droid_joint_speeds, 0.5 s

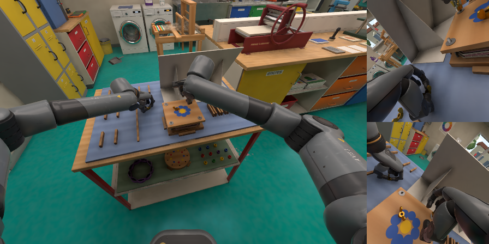R joints 63 38 -56 97 44 -74 52, 658 -19 114, 1 0 -100, 97 25 1, 16, tips 17 23 107, 26 69 109, 6 43 74, -13 40 66. L joints 70 59 -84 88 65 -36 32, 706 192 11, 4 5 -100, -90 43 -2, 1, tips 18 -33 107, 25 -57 107, 6 -45 63, -14 -42 56. Torso joints 566. Base. Head 0 47. Camera 129 -1 521, 68 -1 -73, -1 -100 0

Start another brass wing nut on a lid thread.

[-0.01, -0.09, -0.05, 0.15, -0.18, -0.29, 0.40, 0.83, 0.000, 0.000, 0.000, 0.000, 0.000, 0.000, 0.000, 0.000, 0.000, 0.000, 0.000, 0.000, 0.00, 0.00, 0.00, 0.00, 0.00, 0.00, 0.00, 1.00, 0.000, 0.000, 0.000, 0.000, 0.000, 0.000, 0.000, 0.000, 0.000, 0.000, 0.000, 0.000, 0.000, 0.000, 0.000, 0.000, 0.00, 0.00]
